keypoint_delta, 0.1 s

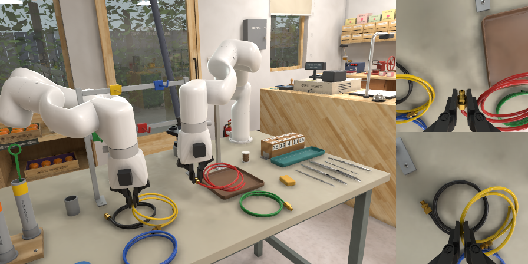R -209 389 704, -2 99 15, 99 0 12, 6. L -26 367 796, -2 100 6, 95 0 30, 15. Camera 464, -2 28 96, 100 5 0

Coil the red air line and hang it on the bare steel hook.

R500500500506499501494499500 L501486500486500495514500504
